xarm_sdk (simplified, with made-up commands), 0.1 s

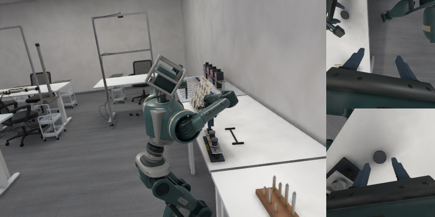R 405 81 49, 1 0 -100, 78 63 1, 55. L 258 241 261, -1 0 -100, -86 51 1, 80. Base. Camera -459 -1242 747, 34 88 -32, 91 -39 -11
right.set_servo_cartesian([405.3, 81.5, 48.6, 179.7, 0.5, 129.1])
right.set_gripper_position(424)
left.set_servo_cartesian([258.1, 241.0, 261.2, 179.6, -0.3, -121.0])
left.set_gripper_position(618)
base.move(0.0, 0.0, 0.0)

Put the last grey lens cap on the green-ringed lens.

right.set_servo_cartesian([405.3, 81.5, 45.6, 179.5, 0.5, 129.2])
left.set_servo_cartesian([258.3, 241.0, 261.2, 179.6, -0.4, -121.0])
